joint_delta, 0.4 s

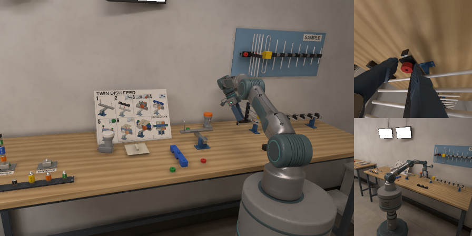R joints 34 63 39 -27 95 125, 538 -478 100, -48 -21 -85, 39 -92 1, 36. Torso joints 164. Base. Camera -313 943 631, 67 -67 -33, -69 -72 5

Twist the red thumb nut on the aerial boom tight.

R501504492499503498500 B500500500
